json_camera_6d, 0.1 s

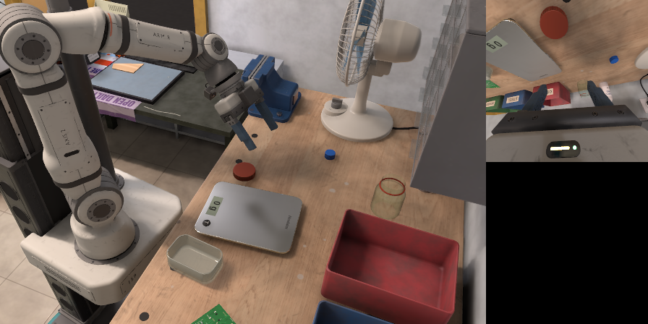R 44 -64 1020, 54 81 22, 59 -56 58, 80. Camera 769, 0 -75 -66
{"arm": {"position": [0.044, -0.064, 1.020], "rotation": [-0.594, 0.183, 0.783, 0.593, -0.558, 0.580], "gripper": 0.080}}

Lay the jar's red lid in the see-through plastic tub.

{"arm": {"position": [0.022, -0.052, 1.047], "rotation": [-0.669, 0.056, 0.741, 0.610, -0.529, 0.590], "gripper": 0.080}}
